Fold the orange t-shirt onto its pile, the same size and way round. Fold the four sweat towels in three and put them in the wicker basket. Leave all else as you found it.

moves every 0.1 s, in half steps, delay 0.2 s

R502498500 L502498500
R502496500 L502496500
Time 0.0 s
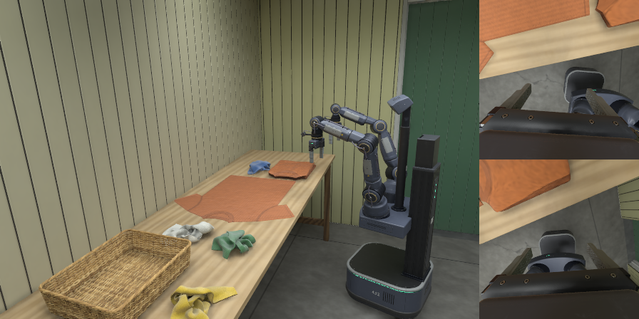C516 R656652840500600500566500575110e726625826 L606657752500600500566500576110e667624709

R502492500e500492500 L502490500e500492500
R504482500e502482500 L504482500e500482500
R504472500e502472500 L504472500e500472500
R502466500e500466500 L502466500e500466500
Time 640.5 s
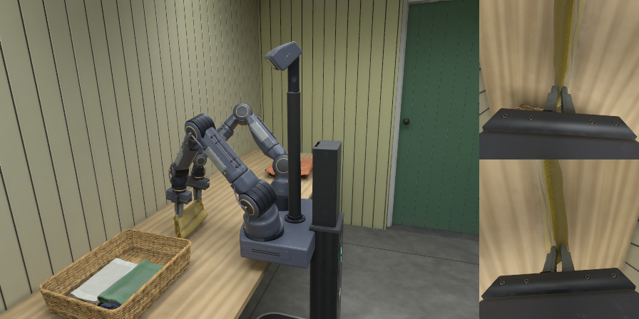C516 R433676661488599505408487536008e498570678 L416676619488599505592513464008e456565570

R476446498502502502500 L474446498
R471446494 L469446494500502502500
R467446490502502504500 L465446489500502504500
R465446485 L463448485
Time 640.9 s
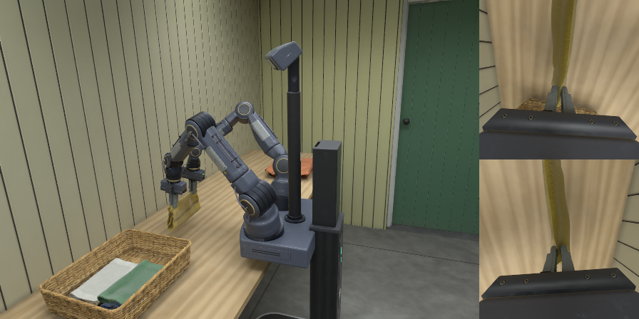C516 R427664661488599505408487537008e500568677 L410664619488599505592513464008e458562565

R463450483502502504500 L461450483500502504500
R460454481 L458454481500502504500
R458458479502502504500 L456456479502502504500
R458462479 L456462477502500504500
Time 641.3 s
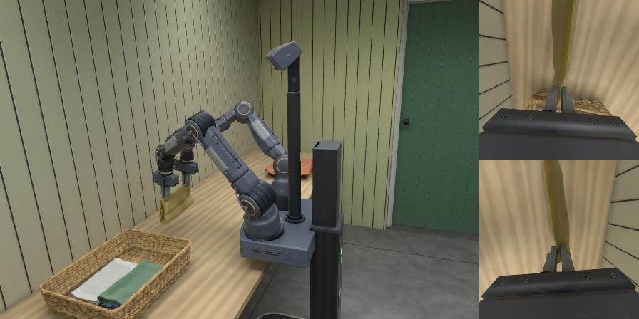C516 R419654658486599506409484538008e499567674 L402654617486599505591515462008e458561561

R458468479502500504500 L456468477
R456474477502500504500 L456472477500500504500
R454476475502500504500 L454476475
R458478475502500504500 L458480475500500504500
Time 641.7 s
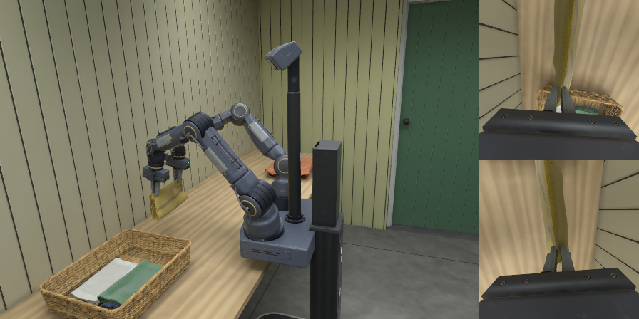C516 R410646654484598507409482538008e494569670 L393646612484599507591517463008e457562558

R460482477 L460482475502500504500
R469488482500500504500 L468486480
R475492486 L473490484
R481494489 L481494487500500502500
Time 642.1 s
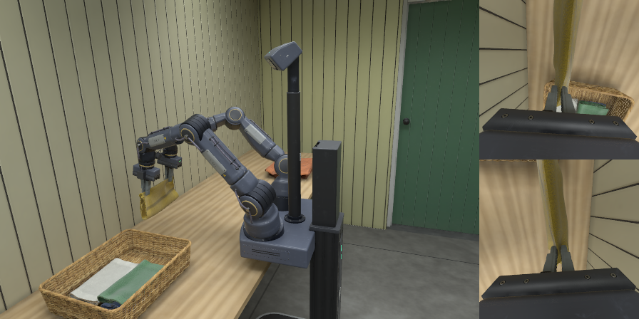C516 R401643649482598508409481538008e487572664 L384643607482598508591519463008e454563556

R487496493 L487496491
R494496496
R500498498502500502500 L500498498
hold
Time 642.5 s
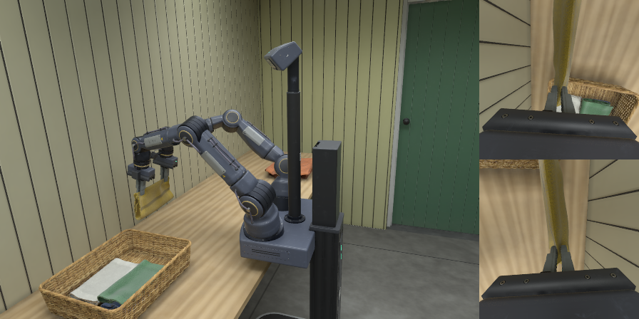C516 R397642647481598508410480538008e484575662 L379642605482598508591520463008e452565556

hold
hold
hold
hold
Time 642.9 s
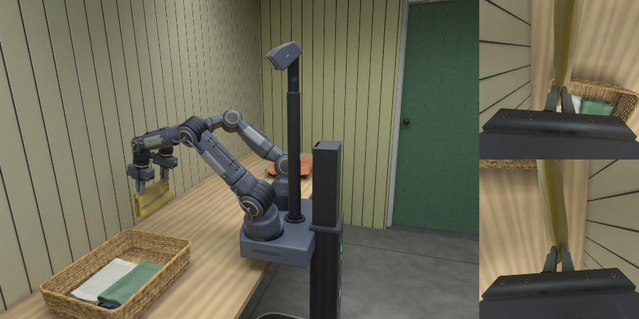C516 R397642646481598509410479537008e484575661 L379642605482598508591520463008e452565556

hold
hold
hold
L502498500500500502500 B500501500
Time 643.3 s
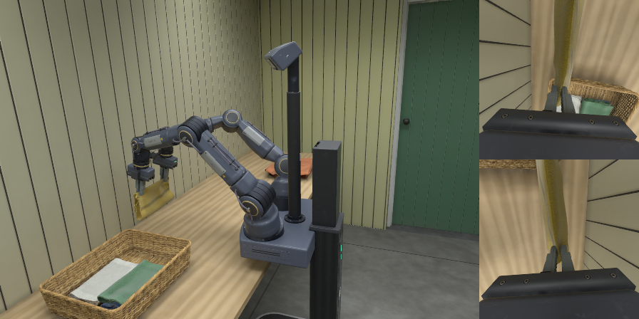C516 R397642647481598509410479537008e484575661 L379642605482598508591520463008e452565556

B500506500
B500516500
R502498498 L502498496 B499527500
B499538501
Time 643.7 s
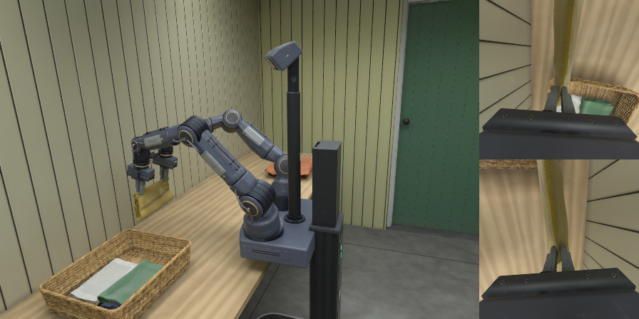C516 R396642646481598508410479537008e484575660 L379642604481598508591520463008e452565555

B499547501
B499555501
B499560500
B499565501
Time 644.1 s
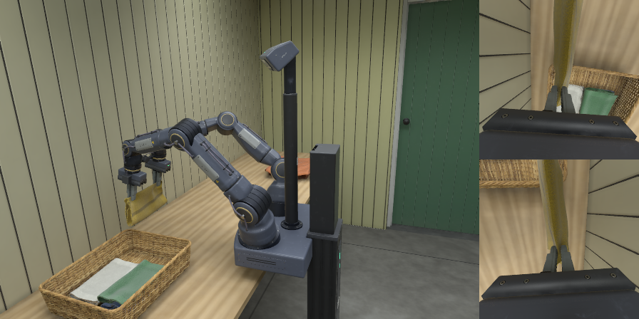C516 R390642630481598508410479537008e478575647 L373642588481598508591520463008e447564541

B499570501
B499571501
B499570501
B499569501
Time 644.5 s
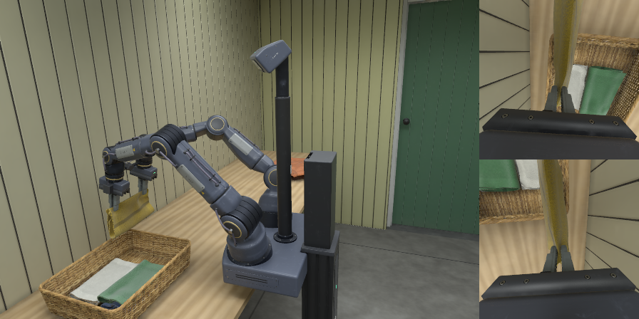C516 R380642604481598508409479537008e468575622 L363642562481598508591520463008e437564516

B499563501
B499557501
B499550501
B499542500
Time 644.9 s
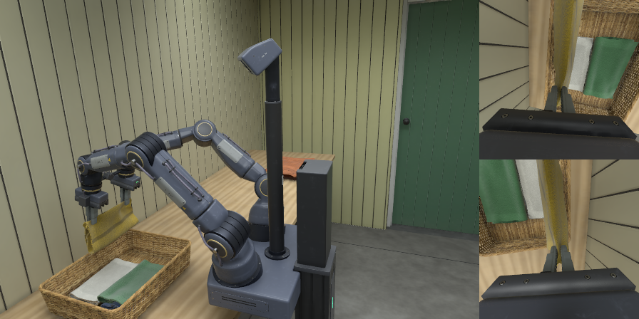C516 R370642577481598509409479537008e458575595 L352642535481598508591520463008e427564489

B499533500
B500522500
B500510501
hold
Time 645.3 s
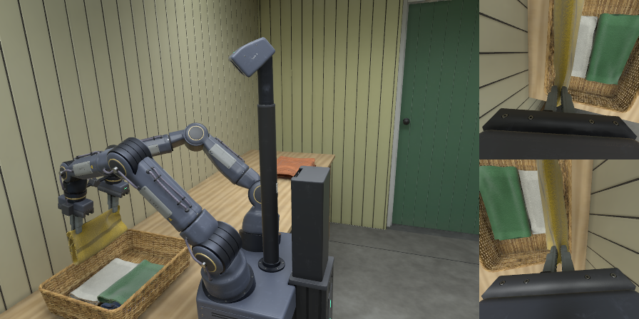C516 R364642561481598509409479537008e451575578 L347642520481598508591520464008e420564472

hold
hold
hold
hold
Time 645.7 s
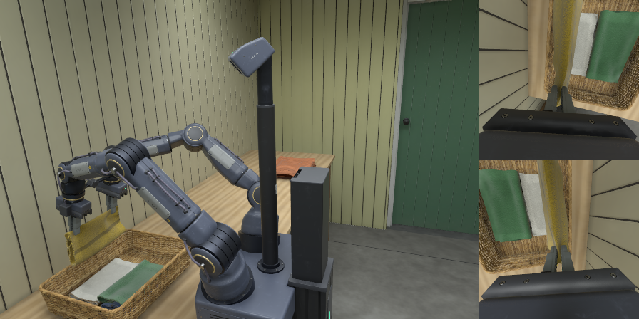C516 R363642561481598508409479537008e450575576 L346642519481598508591520464008e420564470

hold
hold
hold
hold
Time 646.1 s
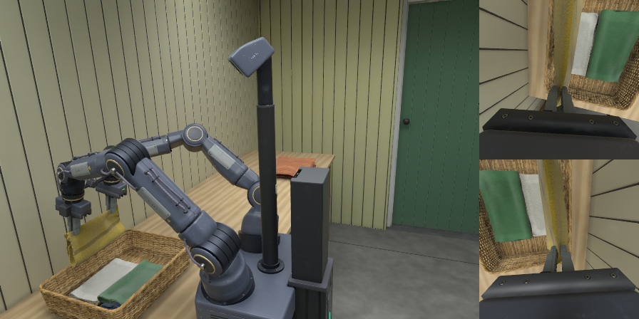C516 R363642560481598508409479537008e450575576 L346642519481598508591520464008e419564470

R502504500500500500500 L500504502500500500500
R500510502 L500510502
R496516504500500498500 L496516504500500498500
R494520506498500496500 L494520506498500498500
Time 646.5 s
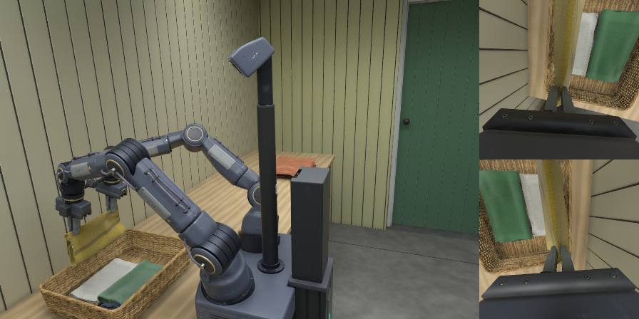C516 R363642560481598508409479537008e450575576 L346642519481598508591520464008e419565470

R492528507498500496500 L492526507498502496500
R493534509498502496500 L493532509498502496500
R493536509498502496500 L493536509498500496500
R491538509498500496500 L491540509498500496500
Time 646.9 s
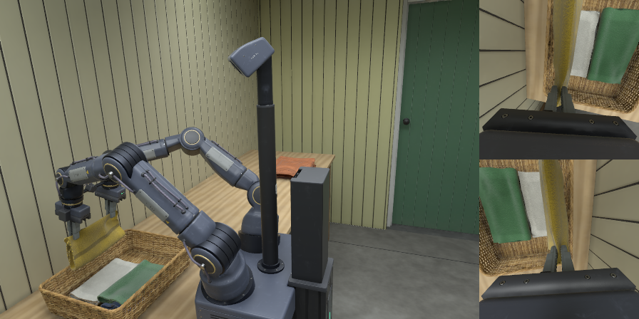C516 R361648561484598507409482537008e447578576 L344647520484598507591517463008e416568472

R490540507498500496500 L490540507498500496500
R490542505498500496500 L490540505500502496500
R488540507500500496500 L488540505500502496500
R488542507500500496500 L488540505498500496500
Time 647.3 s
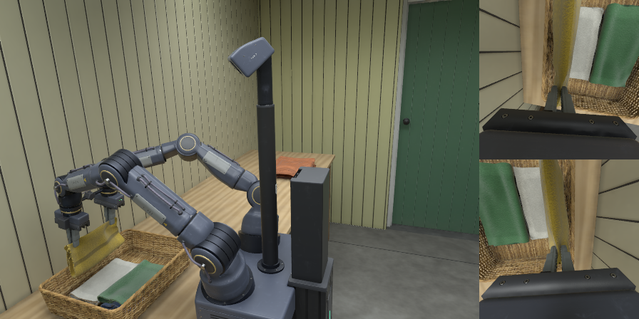C516 R359656563487599505408486538008e443584576 L342656522487599505592514463008e412573476

R488540507 L488540505
R490542505498500498500 L490542505498500498500
R492540505498500496500 L492540503500500496500
R494542502 L494542502
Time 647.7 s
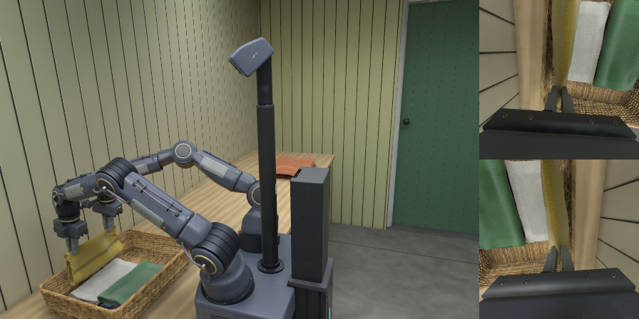C516 R356665564489599504408488538008e439591575 L339665523489599504592511462008e407580479

R500542500 L498542500
R508540499 L506540498
R514538497500500502500 L514538495500500502500
R520538495502500504500 L518538495500500504500
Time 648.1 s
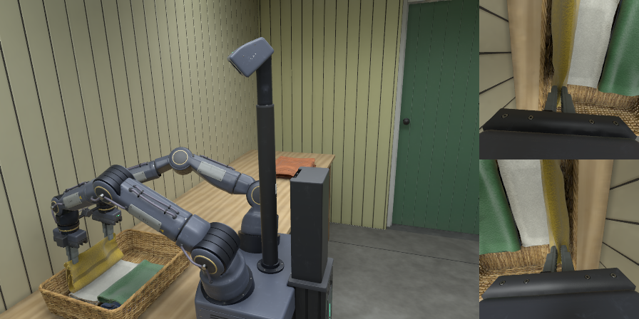C516 R355674565491600503408490538008e436597575 L338674524491600504592510462008e404585480

R523532492502500506500 L523534492502500506500
R527530490505500508500 L527530490503500508500
R531526488505500510500 L531524488503500510500
R533524488505500510500 L533524486503502510500
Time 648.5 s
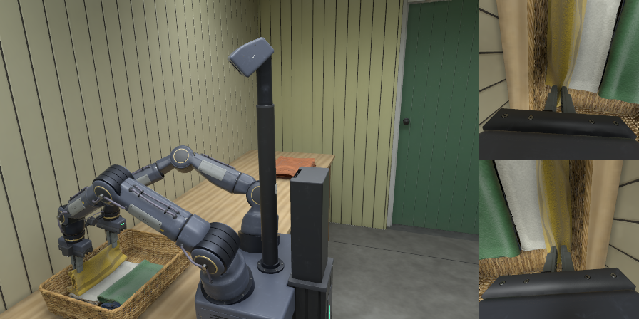C516 R358682563488599505408487538008e437596577 L341682522488599505592513462008e404585480

R533524488503500510500 L533524486505500510500
R531528488503500510500 L531528488505500510500
R527526490505500510500 L527526490505500512500
R523522492505500510500 L523524492503500510500
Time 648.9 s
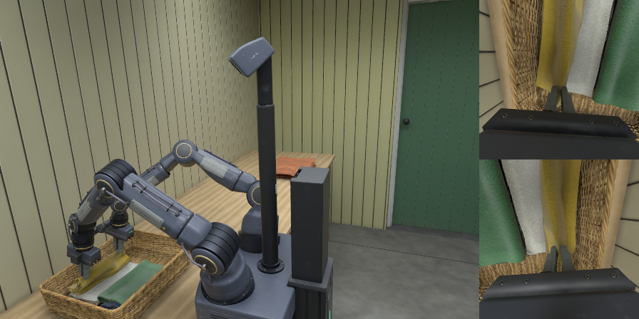C516 R365688561481598507409480537008e440590577 L348687519482598508591520463008e407581478

R520520493503500510500 L520520493503500510500
R518518495503502508500 L518518493503500508500
R514514495502500506500 L514514495502500506500
R512512495502500506500e498500494 L512512495502500506500
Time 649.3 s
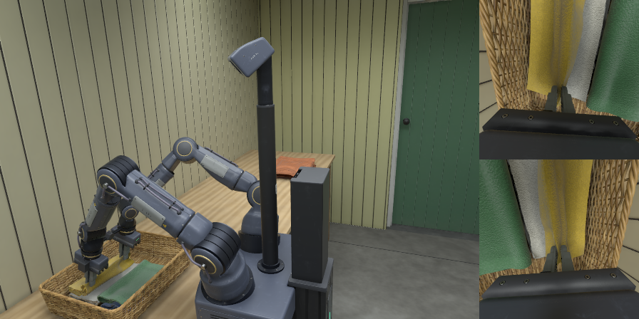C516 R369693559475596510411473537008e441587575 L352693518475596510589527463008e408578479

R510510497502500504500 L510508495
R508506499502500504500 L508506497
L504502500500500502500
hold
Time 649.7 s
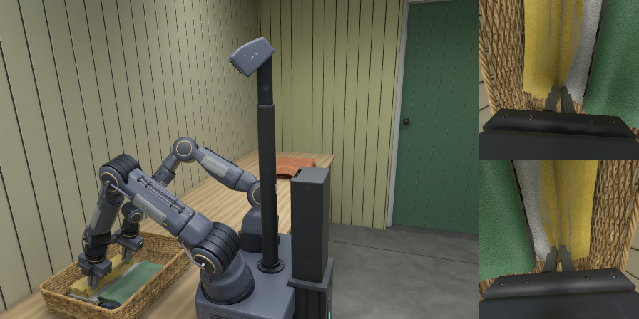C516 R371695558472595511412470536008e441586573 L354695517472595512588530464008e409578480

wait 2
R502500500500500500507 L504498498500500500508
R504500500500500500510 L504498498500500500510
R504498500500502500508 L506498498500500500508
R504496500500502500518 L506498498500500502513
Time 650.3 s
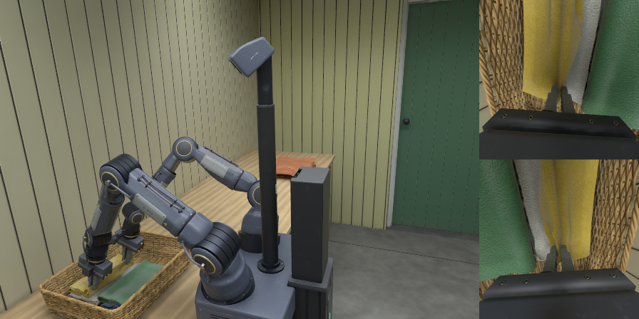C516 R371696558471595511412469536008e441586573 L354696517472595512588531464008e410578481

R504498498 L508498497
R506498498500500500518 L508498499500500500520
L508498499
R508496497 L512496497
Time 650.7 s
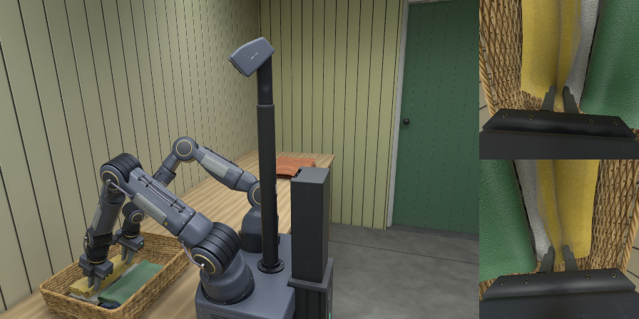C516 R371695558472595512412470537017e441586573 L355696516471595512588531464016e410577481

R525492490497500492500 L527492490497502492500
R541486483495500486500 L541486483493502486500
R537478485493500484500 L537478483493500484500
R525468492493500486504 L523468492495500486504
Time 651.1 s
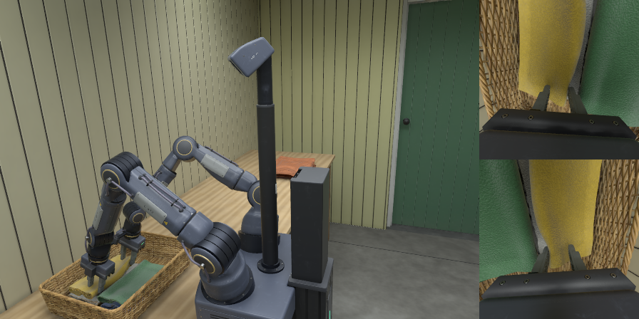C516 R374695557474596511412471537036e442585573 L358695516473596511588529463036e411576480

R518454499495500486500 L510456493495500486500
R514442499495500488506 L504444494495500488506
R512438501495500488500 L501436492495500490500
R510434505495500490500 L503434492495500490508
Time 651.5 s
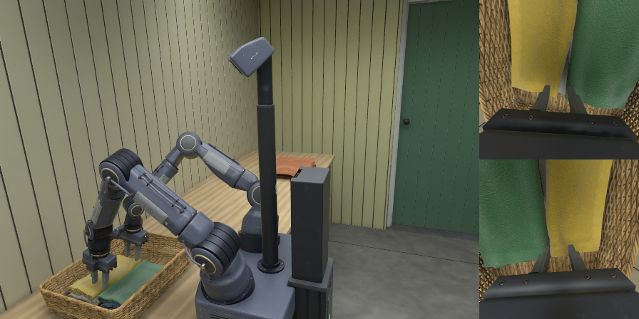C516 R379689555484598507409482538036e445582577 L363689513483598507591518462036e412572475

R512438505497500492500 L503438492497500492500
R512440505498500494504 L503440492498500494500
R515442507 L503442490498500494500
R515442509498500496500 L505442490498500494504
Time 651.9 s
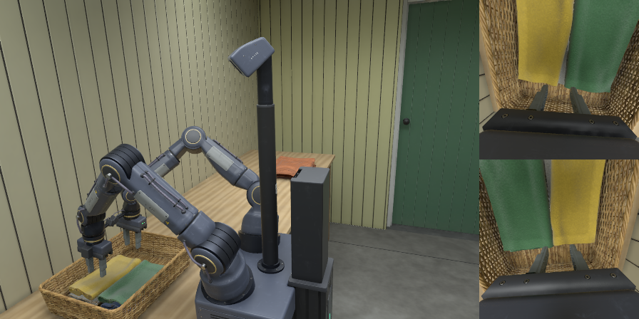C516 R381676556491599504408490539042e450577580 L363676511490599504592511461044e416568470

R515444509498500494500 L507442489
R515446511500500494503 L509444489498500496500
R515448511500500496500 L509448487498500496500
R515454511 L507454489498500496500
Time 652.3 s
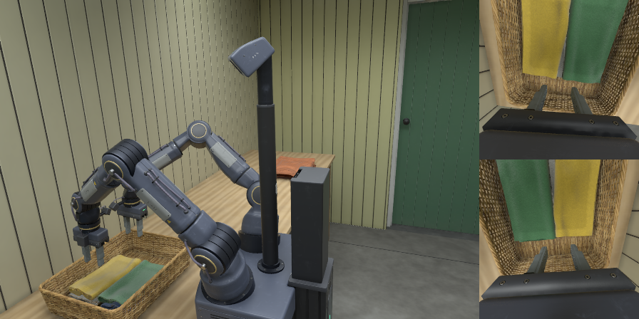C516 R384664557494600502408494539046e455573582 L364664509493600503592507462048e420564466

R513466509498500498500 L505464492
R509478507 L506476496500500498503
R504488504500500498500 L504490498
hold
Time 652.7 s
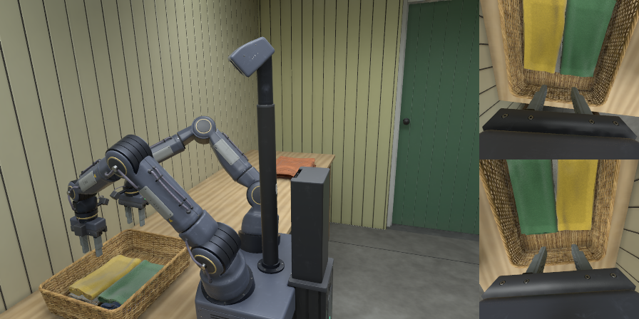C516 R387655559496600501408496539049e459569583 L365655507496600501592505461048e423561463

hold
hold
hold
hold
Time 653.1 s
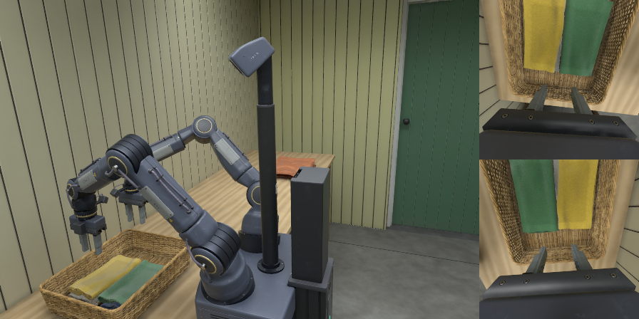C516 R387653560497600501408497539049e459569583 L365654507496600502592504461048e423561463

hold
hold
hold
R520490501500500500504 L517488491
R540480501500500502510 L533478480500500500509
